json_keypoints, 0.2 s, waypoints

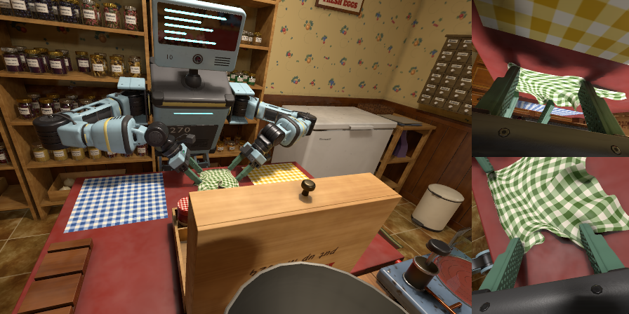R 446 -27 17, 15 66 -74, 97 -23 -1, 66. L 448 116 17, 5 -69 -73, 100 7 0, 69. Base. Camera 1152 -178 468, -83 34 -45, 33 94 11
{"right": {"points": [428.5, -105.9, 105.5, 404.6, -17.4, 17.0, 488.3, -37.1, 16.5]}, "left": {"points": [442.2, 198.4, 103.6, 492.7, 119.3, 16.5, 403.8, 112.8, 16.5]}, "base": [0.0, 0.0, 0.000]}

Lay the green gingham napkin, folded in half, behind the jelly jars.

{"right": {"points": [429.7, -105.3, 99.8, 405.4, -16.9, 11.1, 489.4, -36.8, 10.4]}, "left": {"points": [442.4, 198.5, 95.7, 492.3, 120.9, 6.7, 402.5, 115.2, 6.8]}}
